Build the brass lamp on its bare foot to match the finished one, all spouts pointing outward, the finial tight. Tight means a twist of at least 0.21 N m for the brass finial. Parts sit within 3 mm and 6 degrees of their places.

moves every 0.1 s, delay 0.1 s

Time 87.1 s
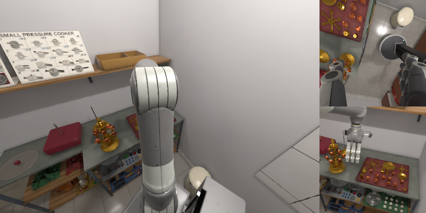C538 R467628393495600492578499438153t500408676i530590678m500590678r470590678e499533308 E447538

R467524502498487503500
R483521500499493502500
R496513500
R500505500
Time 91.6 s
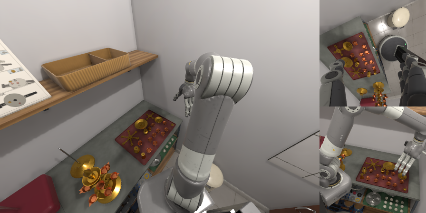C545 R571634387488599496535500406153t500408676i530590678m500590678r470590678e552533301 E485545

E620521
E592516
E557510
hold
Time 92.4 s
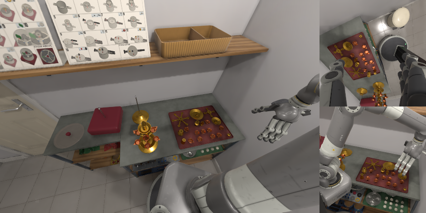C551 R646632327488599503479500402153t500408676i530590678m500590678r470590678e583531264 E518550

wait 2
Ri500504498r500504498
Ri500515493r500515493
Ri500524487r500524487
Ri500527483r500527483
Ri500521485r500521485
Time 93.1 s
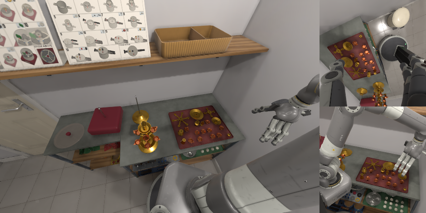C551 R646632327488599503479500402153t500407676i530613666m500590678r470613666e583531264 E518550

hold
hold
hold
R493502503t500503500m500498500
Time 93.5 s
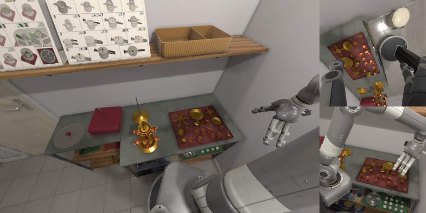C551 R646632327488599503479500402153t500407676i530625657m500590678r470625657e583531264 E518550

R485504507500499501500t500511500m500489500
R471507514500498502500t500512500m500488500
R459511519500498503500t500510499m500489499
R448514524501498503500t500508499m500490499
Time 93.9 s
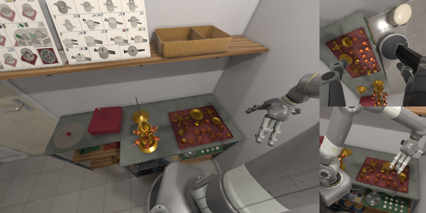C551 R634635332485599502481499402135t500419676i530625657m500577678r470625657e580530265 E518550

R442516527501497503500t500507500m500489500
R440517527501497504500t500506500m500488500
R440516527501498505500t500507500m500488500
R440516527501499505500t500507500m500488500e497501509
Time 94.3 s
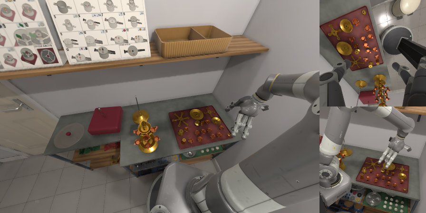C551 R607642344479598503485499401113t500427676i530625657m500563678r470625657e575529268 E518550

R440517528501499505500t500508499m500488500e500503511
R441517527501499505500t500508499m500488500e501504514
R440517527501499505500t500509500m500488500
R440517527501500506500t500509500m500495500
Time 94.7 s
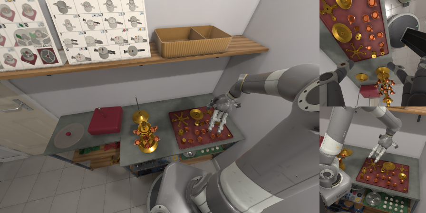C551 R581650356473596503486499401090t500436676i530625657m500549678r470625657e574530275 E518550

R440517527501500506500t500510500m500495500
R440517528501500505500t500510500
R440517528502500505500t500510500e502512526
R440518527502500506500t500505500m500499500e503514527
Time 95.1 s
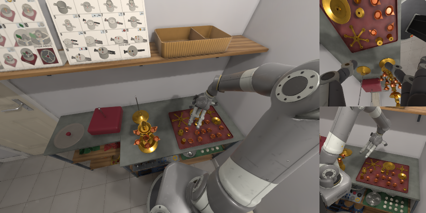C551 R554658368465594503487498401074t500447676i530625657m500544678r470625657e575535286 E518550

R441518526502500506500t500504500i500499501m500490499r500499501e500516530
R441518527502500506500t500503500i500500499m500499500r500500499e497517532
R440518527502500506500t500505500e495520534
R440520527502500506500e493522535
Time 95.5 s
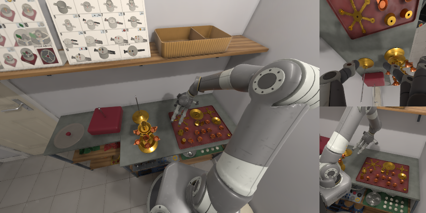C551 R527666379457590504487498401067t500451676i530622660m500541678r470622660e573543300 E518550

R441521526502501506500i500503497r500503497
R441521525502501506500i500503497r500503497e477523534
R441523525502500506500i500503497m500501500r500503497e464522532
R441525524502500505500e456523530
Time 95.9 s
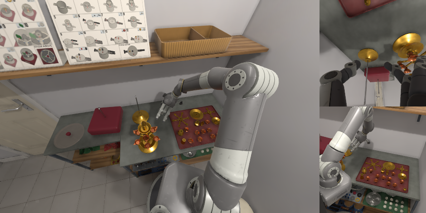C551 R500675390450586504487497401066t500454676i530619662m500543678r470619662e562553316 E518550

R442528523502500505500i500503497r500503497e453526528
R445532520502500505500i500503497r500503497e455530526
R448537518502500504500i500503497r500503497e457534524
R456539514502500502500i500503497r500503497e467535520
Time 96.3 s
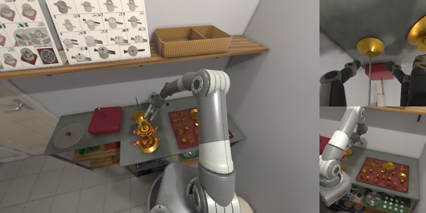C551 R475689398444583504488497401066t500454676i530617664m500543678r470617664e542566327 E518550

R465538509502500501500i500504496r500504496
R478528505
R488517503i500506495r500506495
R495508501
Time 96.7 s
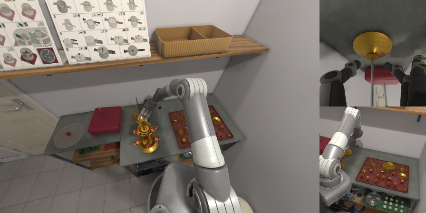C551 R463702400443582505489498401066t500454676i530616665m500543678r470616665e535577332 E518550

hold
Ri500505496r500505496
Ri500505496r500505496
Ri500505496r500505496
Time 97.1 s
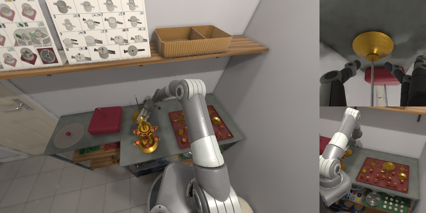C551 R463702400443582505488498401066t500454676i530620661m500543678r470620661e535577333 E518550

Ri500504496r500504496
Rr500503497
hold
hold
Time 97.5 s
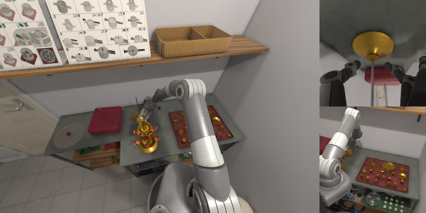C551 R463702400443582505488499401066t500454676i530624657m500543678r470624657e535577333 E518550

R497505500
R494510500
R490513501
R487513502
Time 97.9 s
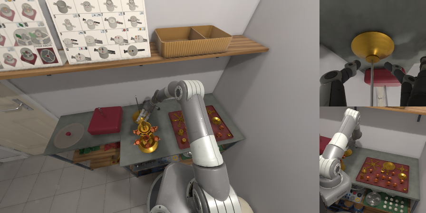C551 R461706401443582505488498401066t500454676i530624657m500543678r470625657e533581334 E518550

R486514500e487512503
R487514500e483512502
R491514500
R496513500
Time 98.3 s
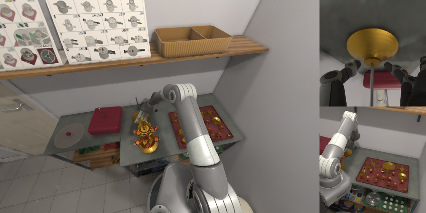C551 R455712401443582505488498401066t500454676i530624657m500543678r470625657e527586335 E518550

R500508500
hold
hold
hold
Rt500504500m500496500
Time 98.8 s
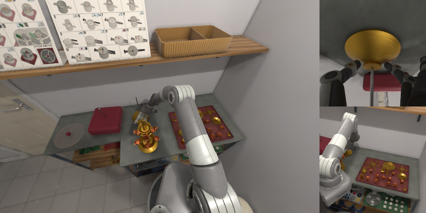C551 R455715401443582505488499401066t500454676i530624657m500543678r470625657e527588335 E518550

Rt500505500m500495500
Rt500505500m500495500
Rt500505500m500495500
Rt500505500m500495500
Rt500505500m500495500
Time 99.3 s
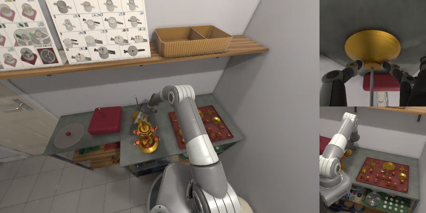C551 R455715401443582505488499401055t500459676i530624657m500537678r470625657e527588335 E518550

Rt500505500m500495500
Rt500505500m500495500
Rt500501500m500499500
Rt500505499i500498502m500492498r500498502
Rt500506498i500495505m500490497r500494505
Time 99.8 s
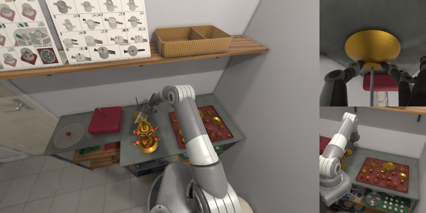C551 R455714401443582505488498401047t500463676i530624657m500533678r470624657e527588335 E518550

R500497500t500508498i500493506m500488497r500493506
R500493500t500508498m500488497r500493505
R500486500t500509498m500488497r500494505
R501478500t500510498i500496503m500487497r500494504
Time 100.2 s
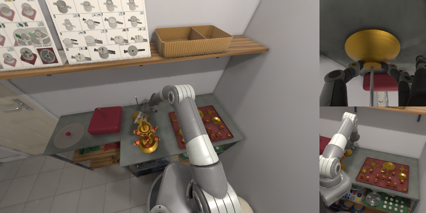C551 R455713400443582505488498401046t500463676i530617663m500533678r470616664e527586334 E518550

R507470501501499502500t500511497i500495504m500484496r500495504
R516473504500499502500t500510498i500495504m500488497
R527475508500498503500t500509499m500491498r500497502
R529481508500498503500t500500502i500511490m500503504r500513490
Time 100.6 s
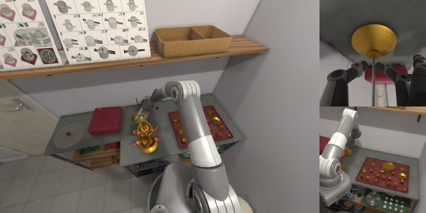C551 R462700402441580505490499401015t500476673i530612667m500515674r470611668e533578332 E518550

R517490504t500500502m500504504
Rt500500502i500511491m500502503
Rt500503501m500497501
Rt500504500m500496500
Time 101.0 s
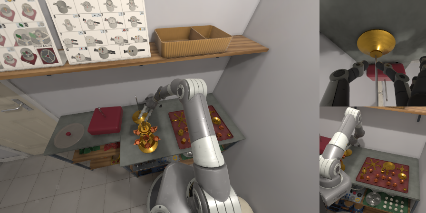C551 R466698404439579504491499400017t500477676i530625656m500517678r470624657e536577332 E518550

Rt500504500m500496500
Rt500504500m500495500 B500500500
Rt500504500
Rt500504500m500495500
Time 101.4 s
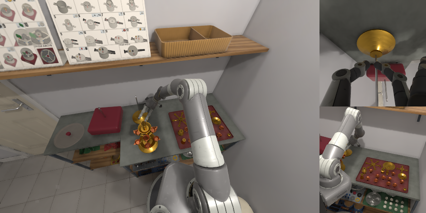C551 R466698404439579504491499400008t500481676i530625657m500512678r470624657e536577333 E518550

Rt500504500m500495500
Rt500504500
Rt500496500m500509500
R498502499t500487500m500518500
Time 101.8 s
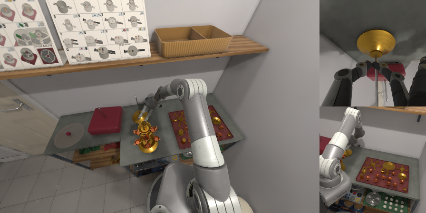C551 R466698404439579504491499400002t500485676i530625657m500509678r470624657e536577333 E518550

R497505498t500478500m500525500
R496506497500501499500t500474500m500527500
R497505497t500480500m500520500
R497505498
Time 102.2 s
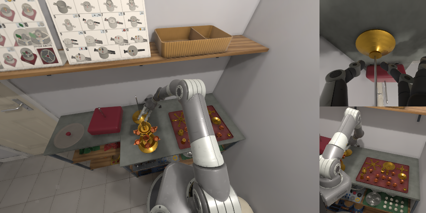C551 R464700403440580505490499401056t500460676i530625657m500539678r470624657e534578333 E518550

R497506498500500499500
R497505498
R497505497500501499500
R497505497
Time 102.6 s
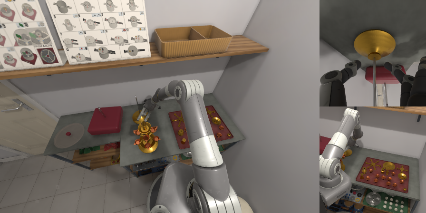C551 R463703402441581505489499401065t500455676i530625657m500543678r470624657e533579333 E518550

R497505498
R497505498499500499500
R497505498
R497505498500501499500
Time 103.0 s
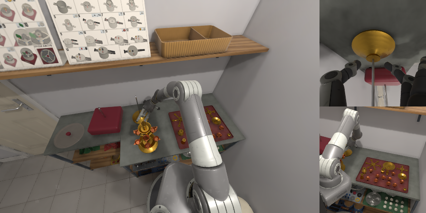C551 R461705401442581505489498401065t500455676i530625657m500543678r470624657e531580333 E518550

R497506498
R496507498
R494508500
R493509501
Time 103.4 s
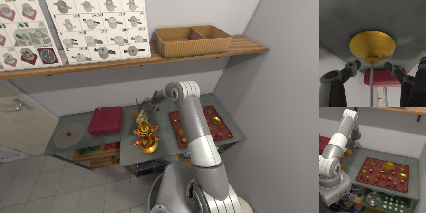C551 R459708400443582505488498401066t500455676i530625657m500543678r470624657e530582334 E518550

R493509501
R494510500
R494510500
R493508501
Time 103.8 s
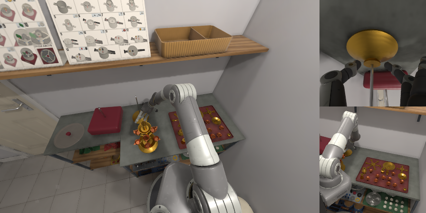C551 R456713400443582505488498401066t500455676i530625657m500543678r470624657e527586335 E518550

R494507501
R497505500
hold
hold
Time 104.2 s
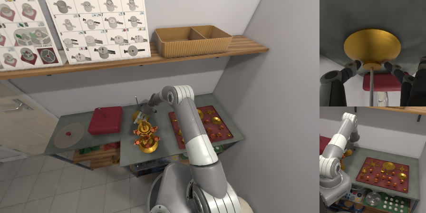C551 R455715401443582505488498401066t500455676i530625657m500543678r470624657e526588335 E518550

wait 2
Rt500505500m500495500
hold
Rt500505500m500495500
Rt500505500m500495500
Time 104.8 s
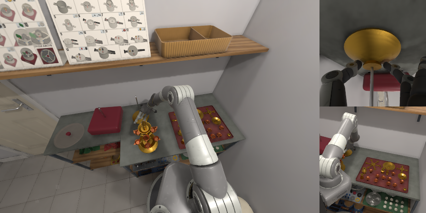C551 R455715401443582505488498401057t500459676i530625657m500539678r470624657e526588335 E518550

Rt500505500m500495500
Rt500505500m500495500
Rt500505500m500495500
Rt500499500m500495500
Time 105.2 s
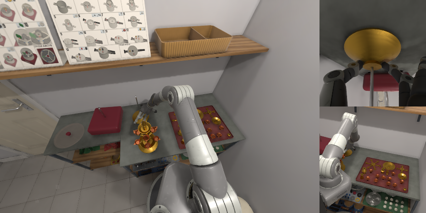C551 R455715401443582505488498401048t500463676i530625657m500534678r470624657e526588335 E518550

Rt500501500m500498500
Rt500505499i500498502m500492498r500498501
Rt500507499i500497503m500492498r500497503
Ri500496503r500495504
Ri500497503m500492498r500494505
Rt500507499i500497502m500490498r500497502
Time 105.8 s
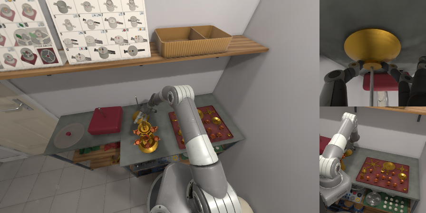C551 R455715401442582505488498401046t500464676i530621660m500533678r470620661e526588335 E518550

Rt500507498i500495504m500489497r500502499
hold
Rt500509498i500494504m500487497r500503498
Rt500510498i500495503m500486497r500499500
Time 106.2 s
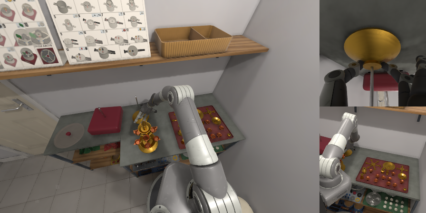C551 R455715401442582505488498401045t500464676i530617664m500532678r470618663e526588335 E518550

R500500500i500495503m500485496
R500499500t500511497i500496503m500484495
Rt500512497m500482495r500502498
R500498500t500513497i500497502m500482495r500504497
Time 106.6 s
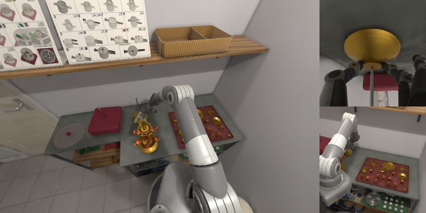C551 R455714401443582505488497401044t500464676i530610668m500532678r470611668e526588335 E518550

R500497500i500497502m500481494r500504497
R500496500t500514496i500497502m500480494
hold
Rt500516496i500497502m500478493r500502498
hold
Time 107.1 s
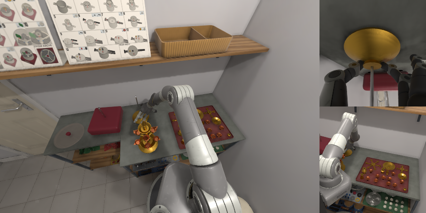C551 R455714400443582504488497401043t500464676i530606671m500531678r470610669e526588335 E518550

Rt500518495i500496502m500476492r500502499
Rm500475492r500503498
Rt500519494i500497502m500474491r500503498
Rt500520494i500497501m500473490
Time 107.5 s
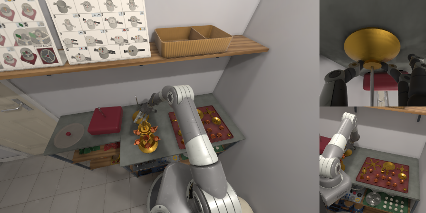C551 R455714400443582504488497401043t500465676i530602673m500531678r470611668e526588335 E518550

Ri500497502m500471490r500499500
Rt500521493i500497501m500470489r500498501
R501496500t500522493i500497501m500469489r500498501
R501494500t500523493i500497501m500468488r500494504
R501493500i500497501r500493504
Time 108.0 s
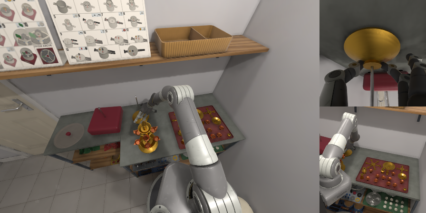C551 R455714400443582504488497401043t500465676i530598675m500530678r470609669e526588335 E518550

R500492500
R500490500
R501489500i500499501r500496502
R501488499
